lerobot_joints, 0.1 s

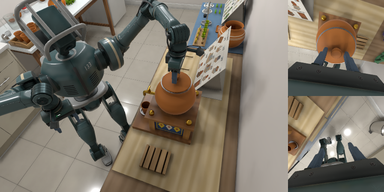R joints 134 43 -102 122 -54 90 -104, 320 -140 308, 0 1 -100, -1 -100 -1, 74. L joints -20 137 30 86 -47 94 54, 435 354 380, 0 0 -100, 59 -81 0, 52. Torso joints 386. Base. Camera 859 -34 955, -56 29 -78, 55 83 -9
{"right_j1.pos": 133.5, "right_j2.pos": 43.2, "right_j3.pos": -101.8, "right_j4.pos": 121.5, "right_j5.pos": -53.7, "right_j6.pos": 89.8, "right_j7.pos": -104.5, "right_grip.pos": 68, "left_j1.pos": -20.1, "left_j2.pos": 136.8, "left_j3.pos": 29.9, "left_j4.pos": 86.0, "left_j5.pos": -47.0, "left_j6.pos": 93.9, "left_j7.pos": 54.4, "left_grip.pos": 47, "t1.pos": 385.7, "forward.pos": 0.0, "left.pos": 0.0, "turn_left.pos": 0.0}

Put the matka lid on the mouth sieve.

{"right_j1.pos": 133.5, "right_j2.pos": 43.2, "right_j3.pos": -101.8, "right_j4.pos": 121.6, "right_j5.pos": -53.7, "right_j6.pos": 89.8, "right_j7.pos": -104.5, "right_grip.pos": 68, "left_j1.pos": -18.9, "left_j2.pos": 138.0, "left_j3.pos": 30.4, "left_j4.pos": 82.3, "left_j5.pos": -45.8, "left_j6.pos": 97.6, "left_j7.pos": 52.6, "left_grip.pos": 47, "t1.pos": 385.7, "forward.pos": 0.0, "left.pos": 0.0, "turn_left.pos": 0.0}
